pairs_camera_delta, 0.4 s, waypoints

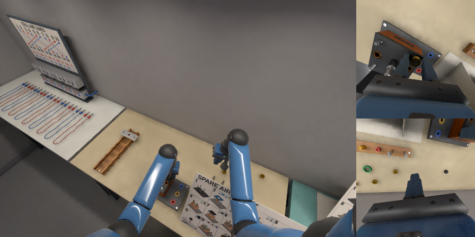R 187 209 818, -20 59 78, -97 -25 -5, 0. L -42 292 858, 0 67 74, 99 13 -11, 34. Base. Camera 1765, 0 -67 -74

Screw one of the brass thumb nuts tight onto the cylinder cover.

R: position x=+0 y=+0 z=+0 grip=+1 | L: position x=+0 y=+0 z=+0 rotation rx=+0.0 ry=-16.7 rz=-18.5 | base forward=+0 left=+0 turn_left=+0.0
